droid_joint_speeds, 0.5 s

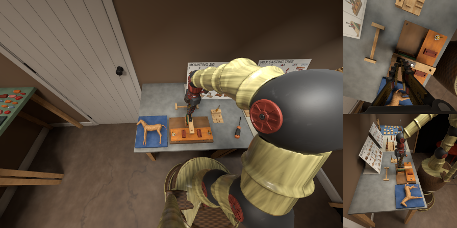R joints -9 -7 29 109 0 49 -105, 463 68 156, 0 0 -100, -91 -40 0, 7. Torso joints 179. Base. Head 0 58. Camera 44 192 805, 52 0 -85, 0 -100 0

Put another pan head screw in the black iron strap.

[0.02, 0.01, 0.01, 0.00, 0.00, -0.01, -0.02, 0.95, 0.000, 0.000, 0.000, 0.000, 0.00, 0.00]
